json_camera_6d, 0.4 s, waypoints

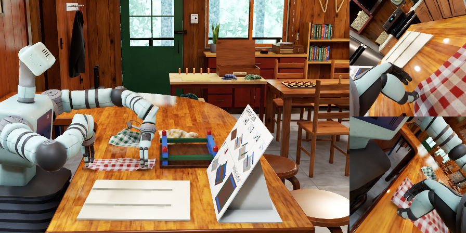R -334 177 1723, 1 97 25, 5 -25 97, 28, tips 13 19 104, 18 60 105, 4 60 105. L -117 178 1716, 0 97 25, -1 -25 97, 28, tips 13 -19 104, 18 -59 105, 3 -60 105. Base. Camera 1626, 0 -97 -24
{"right": {"position": [-0.334, 0.177, 1.723], "rotation": [-0.999, -0.008, 0.052, 0.053, -0.250, 0.967], "gripper": 0.028, "thumb": [0.013, 0.019, 0.104], "index": [0.018, 0.060, 0.105], "middle": [0.004, 0.060, 0.105]}, "left": {"position": [-0.117, 0.178, 1.716], "rotation": [-1.000, 0.001, -0.007, -0.007, -0.246, 0.969], "gripper": 0.028, "thumb": [0.013, -0.019, 0.104], "index": [0.018, -0.059, 0.105], "middle": [0.003, -0.060, 0.105]}, "base": [0.000, 0.000, 0.000]}

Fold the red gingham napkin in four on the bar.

{"right": {"position": [-0.334, 0.162, 1.715], "rotation": [-0.999, -0.009, 0.053, 0.053, -0.251, 0.967], "gripper": 0.028, "thumb": [0.013, 0.019, 0.104], "index": [0.018, 0.061, 0.105], "middle": [0.004, 0.060, 0.105]}, "left": {"position": [-0.117, 0.163, 1.708], "rotation": [-1.000, -0.004, 0.000, 0.001, -0.252, 0.968], "gripper": 0.029, "thumb": [0.013, -0.018, 0.105], "index": [0.018, -0.060, 0.105], "middle": [0.003, -0.060, 0.105]}, "base": [0.000, 0.000, 0.000]}
